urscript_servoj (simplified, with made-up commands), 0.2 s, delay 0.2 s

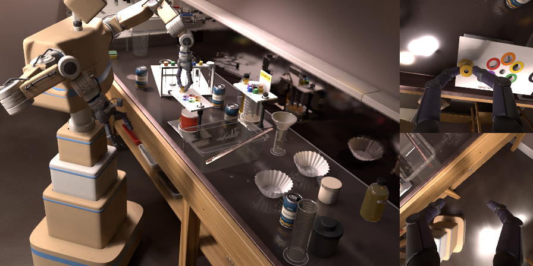R joints 102 81 -70 118 -84 4 -138, 415 -420 249, 54 17 -82, 3 -98 -18, 84, tips 0 -51 146, 0 50 146. L joints 127 8 -129 81 -63 40 -55, 453 176 196, 0 0 -100, 82 -57 -1, 18, tips 0 17 145, 0 -17 146. Torso joints 510. Base. Camera 970 -1657 1059, -19 84 -50, 96 26 7
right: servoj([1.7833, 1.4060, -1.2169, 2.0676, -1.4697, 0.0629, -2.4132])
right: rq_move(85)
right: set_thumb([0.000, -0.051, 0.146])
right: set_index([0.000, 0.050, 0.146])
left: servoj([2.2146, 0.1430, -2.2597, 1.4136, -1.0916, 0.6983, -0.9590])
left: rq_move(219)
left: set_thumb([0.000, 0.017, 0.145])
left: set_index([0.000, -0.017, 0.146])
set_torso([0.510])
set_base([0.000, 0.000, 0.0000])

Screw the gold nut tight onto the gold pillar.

right: servoj([1.7824, 1.4051, -1.2174, 2.0666, -1.4690, 0.0620, -2.4136])
right: rq_move(84)
left: servoj([2.2132, 0.1416, -2.2604, 1.4049, -1.0967, 0.7028, -1.6470])
left: rq_move(251)
left: set_thumb([0.000, -0.012, 0.130])
left: set_index([0.000, 0.024, 0.119])
